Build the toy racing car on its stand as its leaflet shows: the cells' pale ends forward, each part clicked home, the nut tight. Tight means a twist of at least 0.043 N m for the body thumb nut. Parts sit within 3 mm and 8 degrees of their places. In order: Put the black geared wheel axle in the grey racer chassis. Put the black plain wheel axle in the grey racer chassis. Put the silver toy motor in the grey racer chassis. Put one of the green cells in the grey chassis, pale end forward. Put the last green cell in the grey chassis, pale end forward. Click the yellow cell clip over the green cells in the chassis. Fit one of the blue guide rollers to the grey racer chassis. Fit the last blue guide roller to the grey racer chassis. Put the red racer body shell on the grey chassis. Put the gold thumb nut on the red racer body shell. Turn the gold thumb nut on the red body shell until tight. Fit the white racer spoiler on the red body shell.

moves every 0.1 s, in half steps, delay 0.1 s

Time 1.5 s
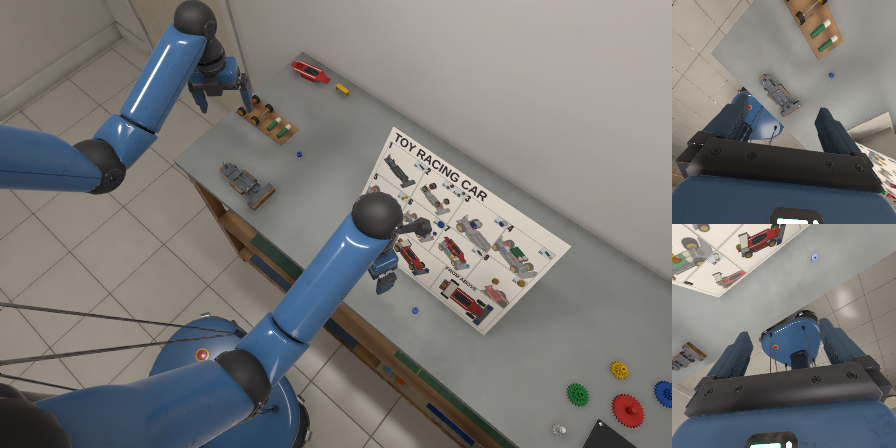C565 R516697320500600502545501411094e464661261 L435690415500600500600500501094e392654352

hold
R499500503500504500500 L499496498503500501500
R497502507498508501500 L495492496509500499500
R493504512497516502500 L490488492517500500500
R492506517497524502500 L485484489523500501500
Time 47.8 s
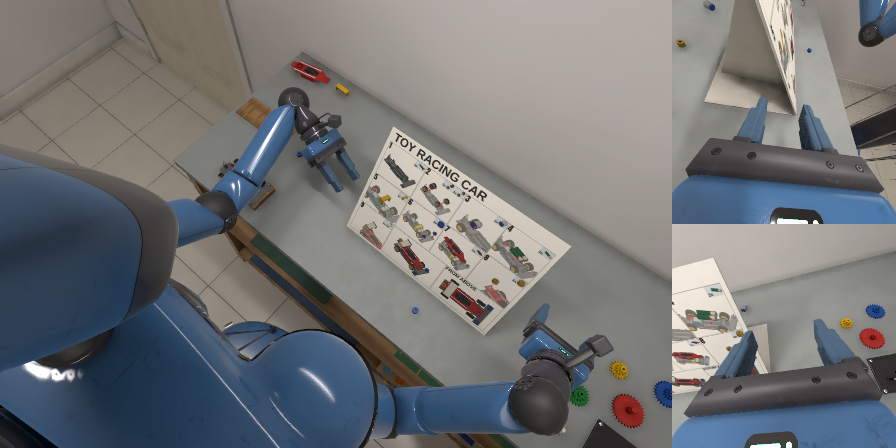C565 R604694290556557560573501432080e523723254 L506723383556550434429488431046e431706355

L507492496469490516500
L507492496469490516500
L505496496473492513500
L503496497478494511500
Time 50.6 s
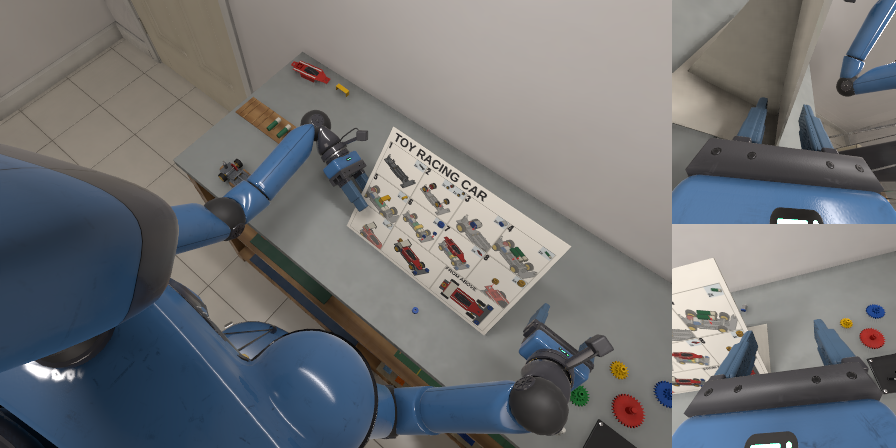C565 R604694290556557560573501432080e523723254 L519724369556534425443450435046e436706351

hold
L500498500500500500469
hold
hold
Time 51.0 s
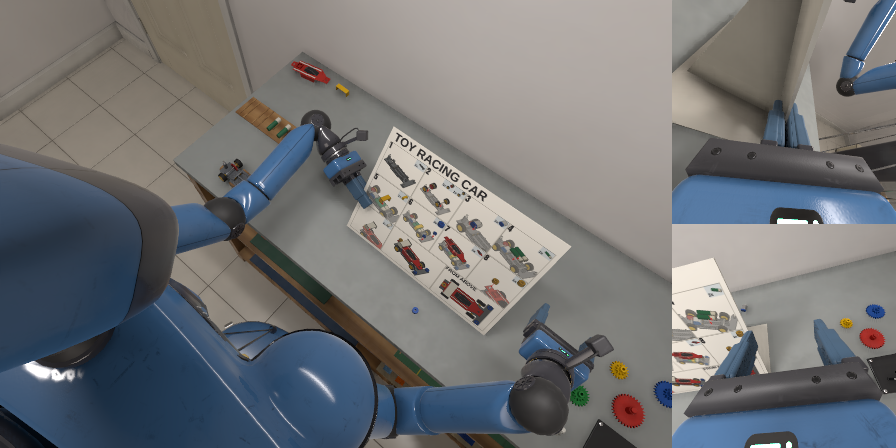C565 R604694290556557560573501432080e523723254 L519724369556534425443450435008e436706351

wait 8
L496500499
L491500499500498500500
L484500495500496500500
L476500491500492500500
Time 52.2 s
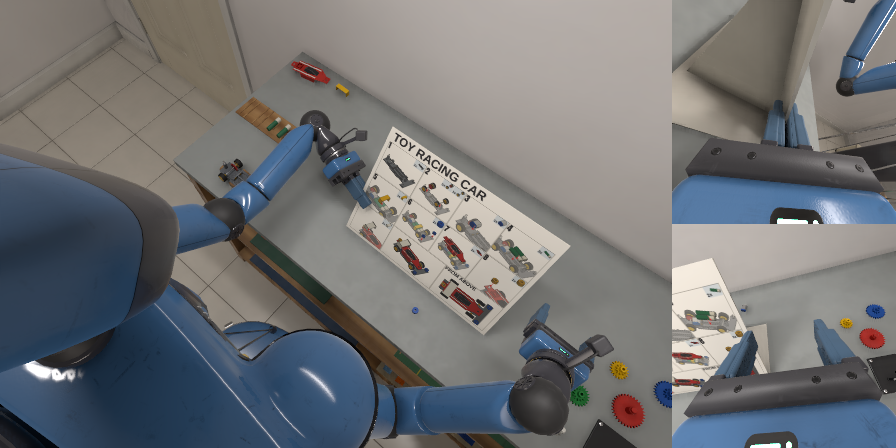C565 R605694290556557560573501432080e523723254 L518724369557534425443450435007e436707351

L472500486500488500500
L469500481500484500500
L466500473500480500500
L464500467500478500500
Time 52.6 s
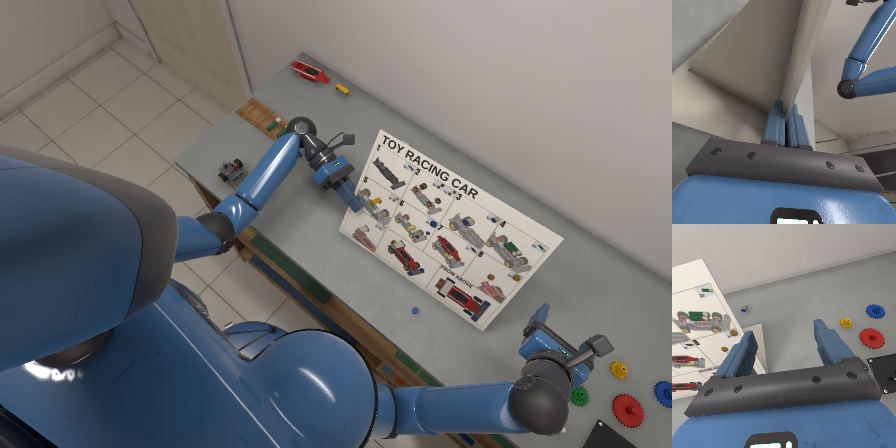C565 R605694290556557560573501432080e523723254 L514725367562534429448450431007e428714344

L465500461500474500500
L465500455499470498500
L470500451499468498500
L474500450500468500500
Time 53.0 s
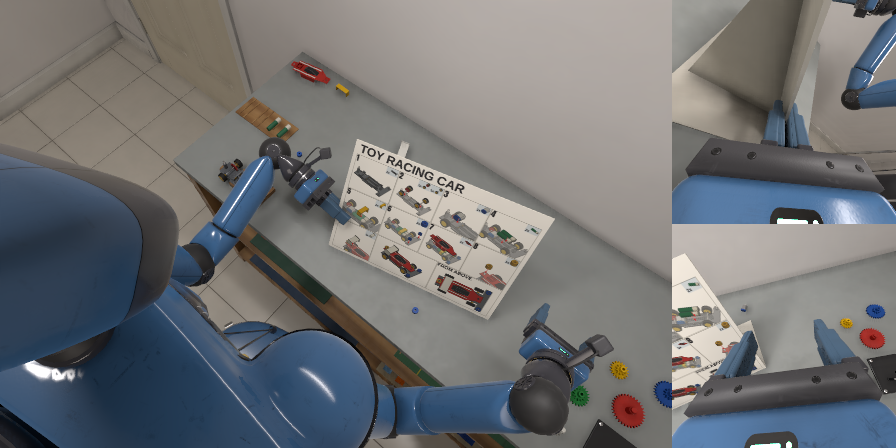C565 R605694290556557560573501432080e523723254 L505725358576534444464450421007e415723327

L477500448500468500500
L482500451500470500500
L488500456500472500500
L492500461500476500500
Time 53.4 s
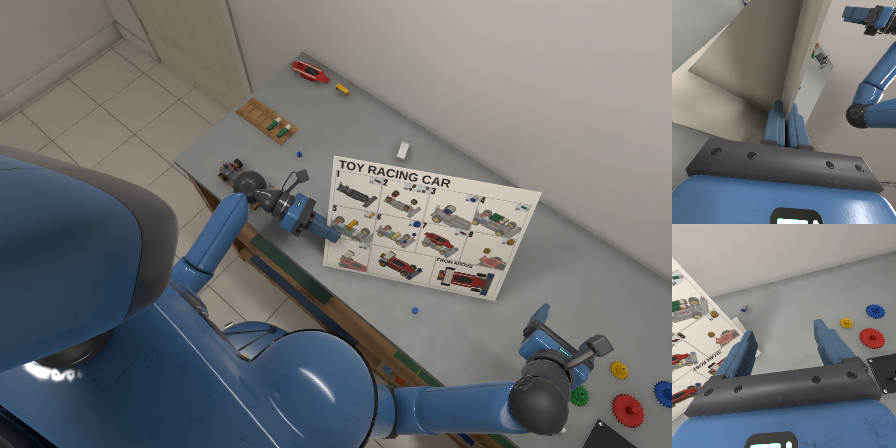C565 R604694290556557560573501432080e523723254 L500725347587534465485450415007e401728308

L494502468500480500500
L496500474501484502500
L498500480501488502500
L499500484500490500500
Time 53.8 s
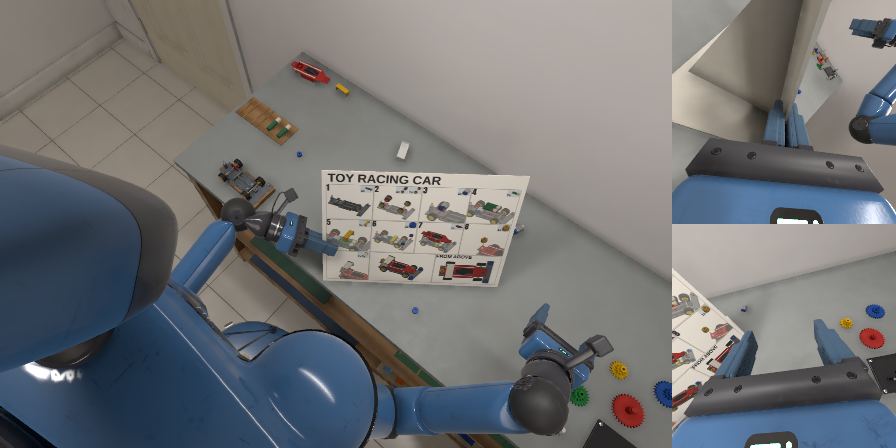C565 R604694290556557560573501432080e523723254 L499725340592534480499450413007e391727297

L499500490500492500500
L499500492500496500500
L501500496500496500500
hold
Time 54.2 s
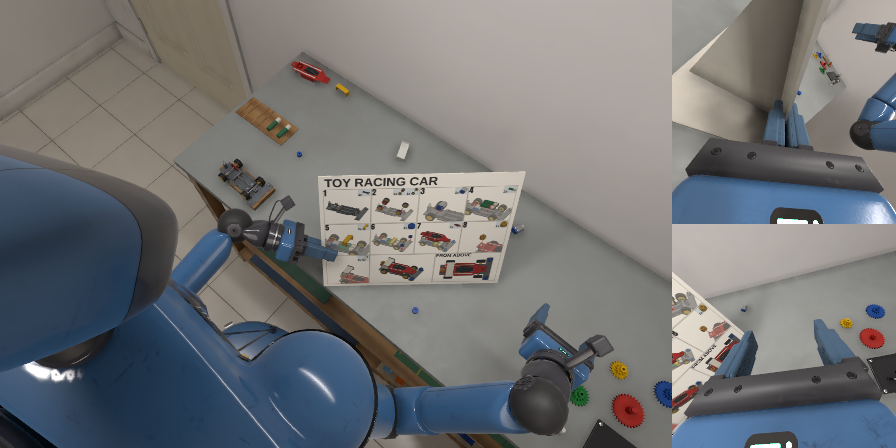C565 R604694290556557560573501432080e523723254 L499725337593534485504450413007e387726294

hold
L500500500
hold
hold
L500500500500500500528
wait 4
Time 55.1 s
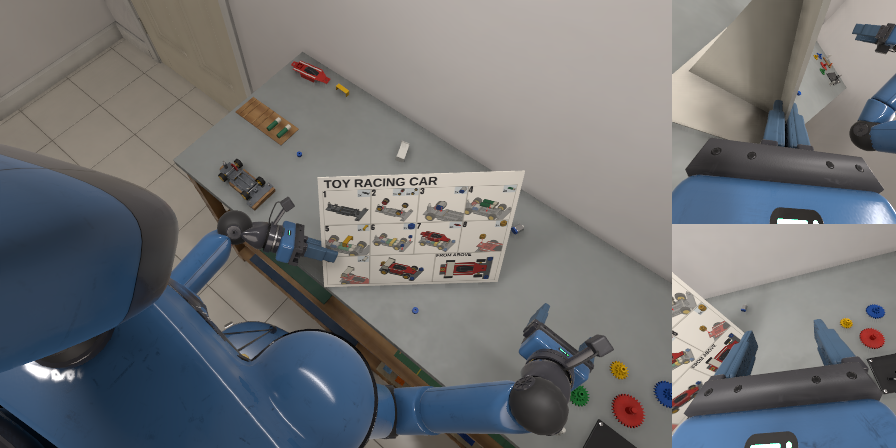C565 R604694290556557560573501432080e523723254 L499725337593534486505450413007e387726294

hold
hold
hold
L487498500
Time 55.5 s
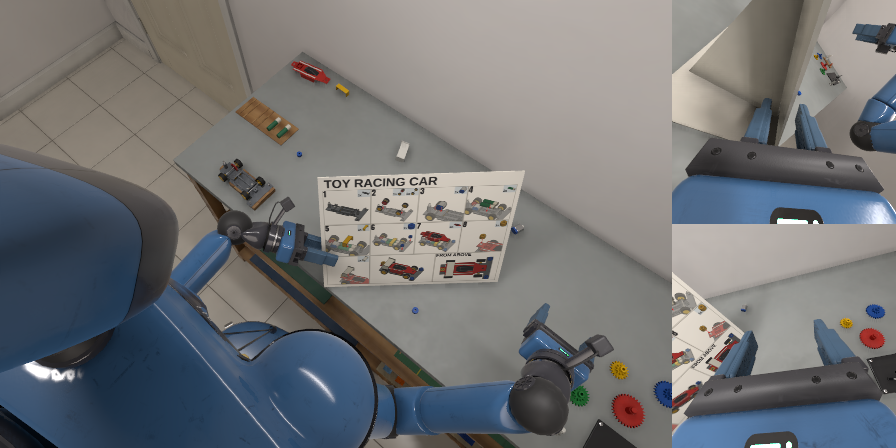C565 R604694290556557560573501432080e523723254 L499725337593534486505450413035e387726294

L467494502
L442488504
L419484503
L429484501
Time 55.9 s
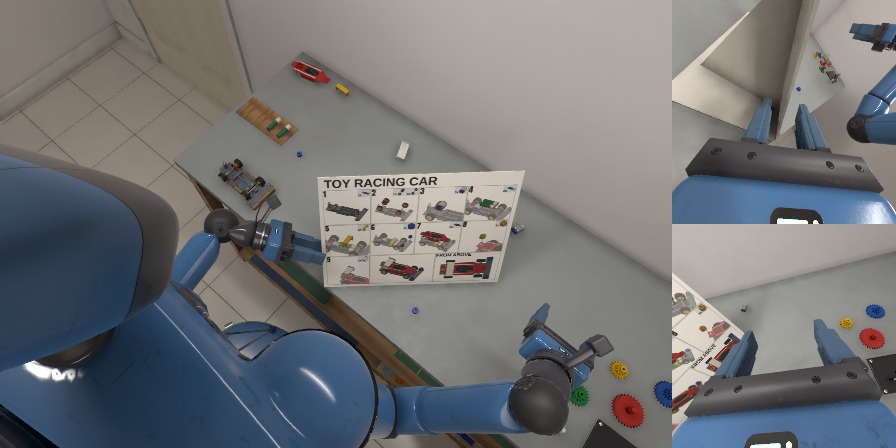C565 R605694290556557560573501432080e523723254 L489723337593534486505450413035e385725289

L465492501
hold
hold
hold
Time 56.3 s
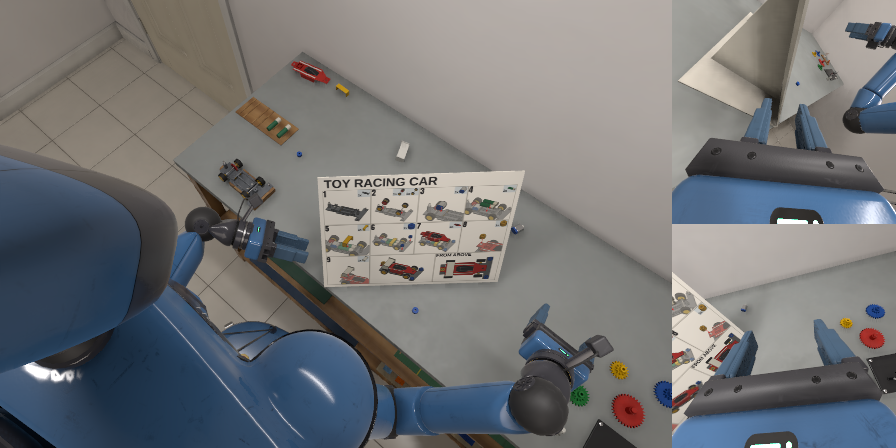C565 R604694290556557560573501432080e523723254 L482721338593534486505450413035e384723282

hold
R503504510499496498464 L488496510503498503500
R507512523497488499500 L477494520509494508500
R512520538498480501500 L465490534514492510500
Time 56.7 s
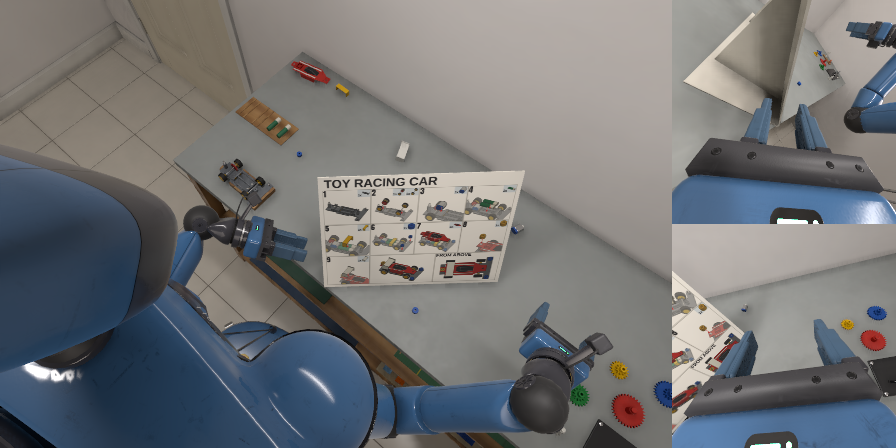C565 R605695292555557561575500433080e523723255 L481721339593535488507452412035e384723282

R516526551498474501500 L452486547517490514500
R518534564496470501500 L440486561519488515500
R520536571496466499500 L432488570519488515500
R521538573497464499500 L430490577517488515500
